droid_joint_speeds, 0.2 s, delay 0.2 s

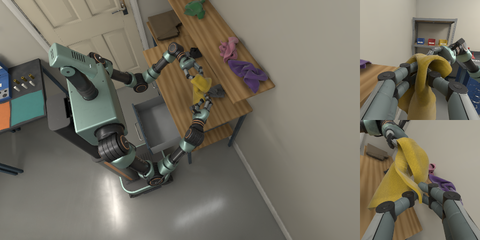R joints 12 16 123 69 -63 18, 550 -100 1228, 60 79 -13, 67 -40 63, 0, tips 0 -7 146, 12 4 147, -12 5 147. L joints 29 2 99 84 -83 39, 563 15 1256, 18 -98 -3, -98 -18 0, 1, tips 0 12 146, 12 -8 148, -12 -5 148. Torso joints 807. Base. Camera 274 -607 2148, 11 43 -90, 93 -36 -6

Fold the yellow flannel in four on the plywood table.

[0.56, -0.08, -0.15, 0.02, -0.67, 0.59, 1.00, 0.000, 0.000, 0.000, 0.000, 0.000, 0.000, 0.000, 0.000, 0.000, -0.06, 0.03, 0.02, 0.03, 0.01, -0.05, 1.00, 0.000, 0.000, 0.000, 0.000, 0.000, 0.000, 0.000, 0.000, 0.000, 0.000, 0.000, 0.000, 0.00]
